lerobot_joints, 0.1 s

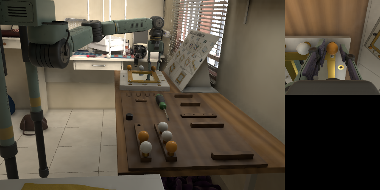R joints -79 98 86 60 86 97 108, 658 491 58, 0 1 -100, 100 0 0, 36. Torso joints 589. Base. Camera 493 -881 366, 7 94 -33, 100 -6 5
{"j1.pos": -78.9, "j2.pos": 97.6, "j3.pos": 86.3, "j4.pos": 59.8, "j5.pos": 85.5, "j6.pos": 96.7, "j7.pos": 108.5, "grip.pos": 30, "t1.pos": 589.1, "forward.pos": 0.0, "left.pos": 0.0, "turn_left.pos": 0.0}

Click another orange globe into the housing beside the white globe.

{"j1.pos": -78.8, "j2.pos": 97.6, "j3.pos": 86.3, "j4.pos": 59.6, "j5.pos": 85.5, "j6.pos": 96.7, "j7.pos": 108.5, "grip.pos": 34, "t1.pos": 589.6, "forward.pos": 0.0, "left.pos": 0.0, "turn_left.pos": 0.0}
